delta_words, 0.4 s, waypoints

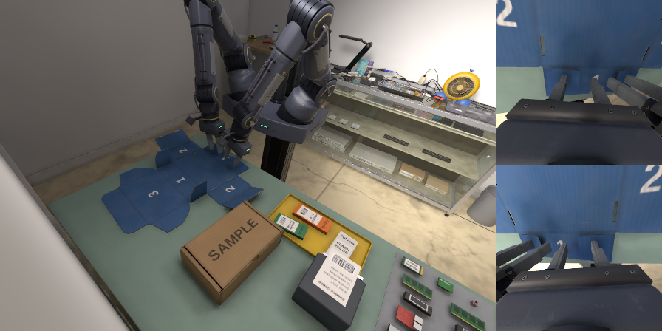R -83 557 778, 17 97 -16, -69 23 68, 46. L -15 556 711, -17 97 16, -70 -23 68, 46. Base. Camera 1405, 6 63 77, 100 -10 0

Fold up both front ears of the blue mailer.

R left 19 up 20 away 22 tipaway 2 tipleft 6 close 26 L right 20 up 22 near 21 tipnear 6 tipright 1 close 16 B500500500
